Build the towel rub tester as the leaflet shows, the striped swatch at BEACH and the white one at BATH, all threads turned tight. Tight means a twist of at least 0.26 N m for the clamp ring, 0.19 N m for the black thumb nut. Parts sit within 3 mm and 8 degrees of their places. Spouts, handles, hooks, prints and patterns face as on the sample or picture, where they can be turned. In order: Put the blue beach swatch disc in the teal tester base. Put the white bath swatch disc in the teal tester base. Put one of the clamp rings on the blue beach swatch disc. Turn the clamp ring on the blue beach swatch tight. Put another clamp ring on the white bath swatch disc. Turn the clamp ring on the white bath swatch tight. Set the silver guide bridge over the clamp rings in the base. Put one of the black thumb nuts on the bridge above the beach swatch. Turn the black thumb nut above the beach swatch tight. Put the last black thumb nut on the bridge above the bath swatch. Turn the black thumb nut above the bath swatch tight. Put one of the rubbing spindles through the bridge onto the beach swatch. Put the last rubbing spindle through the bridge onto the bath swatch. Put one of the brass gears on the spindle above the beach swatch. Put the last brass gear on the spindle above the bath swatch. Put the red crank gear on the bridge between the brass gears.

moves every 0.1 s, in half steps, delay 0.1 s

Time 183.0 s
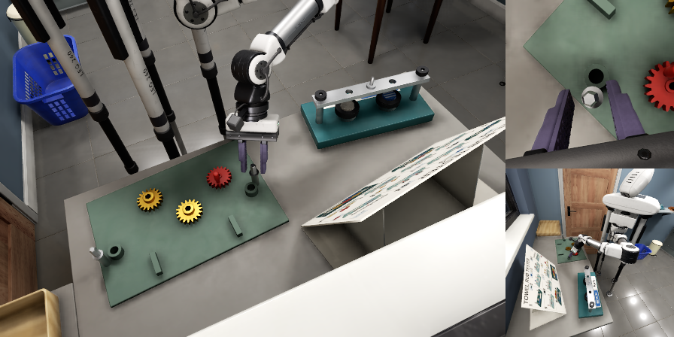C553 R492670381492588453401500516029e550601478

hold
hold
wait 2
R499478502
R503456502
R518436510500492500500
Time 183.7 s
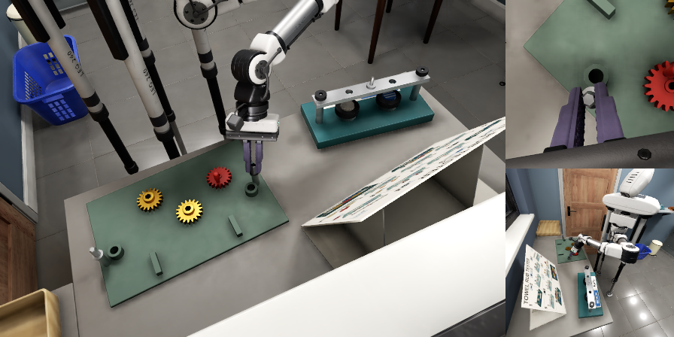C553 R492669381492588453401500516012e550600478

R539430522500480500500
R567434541500464500500
R592446556500450500500
R607452566500444500500
R611452569500442500500e466482603
